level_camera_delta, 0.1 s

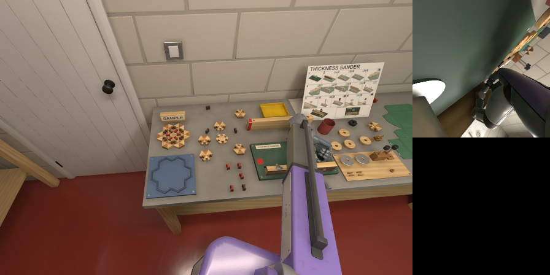R 546 786 440, 0 17 -99, 92 38 6, 0, tips 18 33 104, 18 62 104, 7 33 70, -8 28 64, -17 31 56. Base. Camera 831, 0 80 60, 100 0 0

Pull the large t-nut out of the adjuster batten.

R500500498t500503498i501494498m500500500r500500498l501500501 B500500500
